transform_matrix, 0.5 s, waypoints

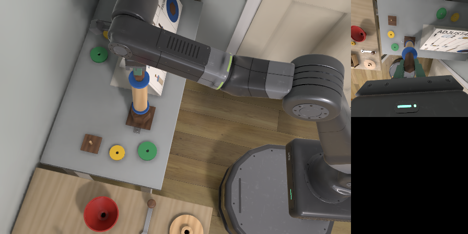R 696 -187 374, 0 0 -100, 4 -100 0, 25. Camera 634 228 1132, -5 -35 -94, -99 -7 8
matrix: 0.999 0.038 0.005 0.696 0.038 -0.999 0.002 -0.187 0.005 -0.002 -1.000 0.374; gripper: 0.025

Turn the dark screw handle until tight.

matrix: 0.990 0.143 0.002 0.696 0.143 -0.990 -0.001 -0.187 0.002 0.001 -1.000 0.374; gripper: 0.039
